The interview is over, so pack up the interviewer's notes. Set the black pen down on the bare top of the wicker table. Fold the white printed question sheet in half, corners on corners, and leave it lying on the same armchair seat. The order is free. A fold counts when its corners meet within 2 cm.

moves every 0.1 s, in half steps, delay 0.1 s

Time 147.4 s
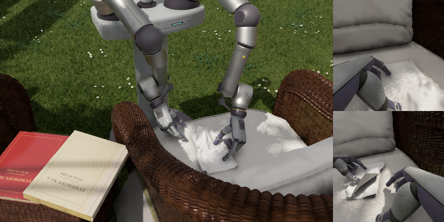C539 R513731494566575502493509401044t516505637i527596638m506536599r489531588 L553733468448584486466494594044t517494637i527404638m505464599r489469588

R515498447516492503500
R519496442516490506500
R524496444513490506500
R534498458509492505500
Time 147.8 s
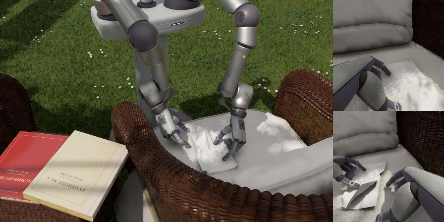C539 R516731486565576511497517401044t516505637i527596638m505536599r489531588 L553733468448584486466494594044t517494637i527404638m505464599r489469588

R541502474503494505500 Lt499499499
R543502484499496504500
R536504492495496503500
R521504497492498501500
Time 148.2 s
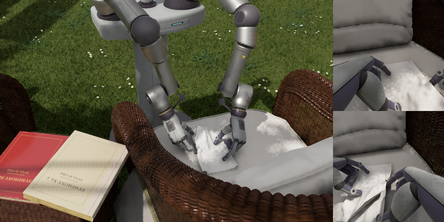C539 R524731478560577519502522402044t516505637i527596638m506536599r489531588 L553733468448584486466494594044t517494636i527404638m505464599r489469588

R510506498492500501500
R506506500490500499500i500501500
R506506500490500499500
R503506500491500498500i500501501
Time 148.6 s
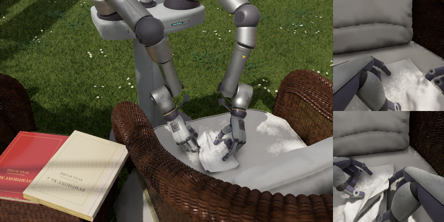C539 R528732478560579514503515401044t516505637i527596638m505536599r489531588 L553733468448584486466494594044t516494636i527404638m506464599r489469588

R503506500491500498500 Lt499499501
R503510500493500499500
R503510500494500500500i500501500
R503508500
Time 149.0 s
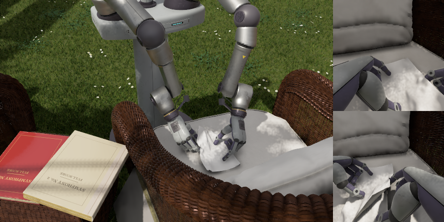C539 R528734477561579509503509400044t516505637i527596639m506536599r489531588 L553733468448584486466494594044t516494637i527404638m505464599r489469588

R502508501
R502506501500500500500i500503499
Rt500502500i500501500m500500499r500500499
Rm500499498r500499498
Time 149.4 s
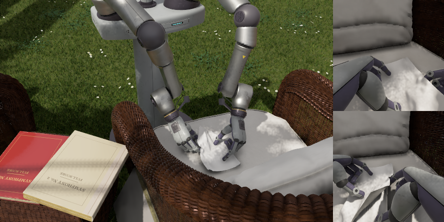C539 R528734477561579508503507400045t517505637i527595638m506536599r489531588 L553733468448584486466494594044t516494637i527404638m506464599r489469588

Rt500503500i500499500 Lt500500499
Rm500499498r500499498
hold
R502506501 L500502500500498500500
L502500501500496500500
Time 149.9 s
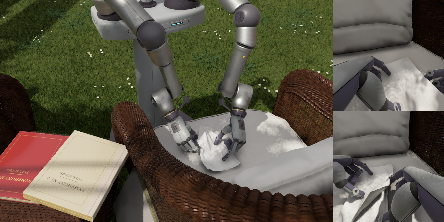C539 R528734477561579508503507400044t517505637i527595638m505535596r489530586 L553733468448584486465494594044t516494636i527404638m505464599r489469588

R500506503 L502500501500494500500t500500501
L502500501500494500500
L502500501500494500500
L502500501500494500500
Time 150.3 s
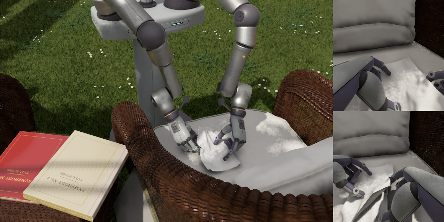C539 R528734477561579508503507400044t517505637i527595638m505535596r489530586 L553733468448584484462494592044t516494637i527404638m506464599r489469588

L500502503500494500500t500501500
Rr500500501 L500502503500494500500
Rm500500501 L502502501503496500500
hold
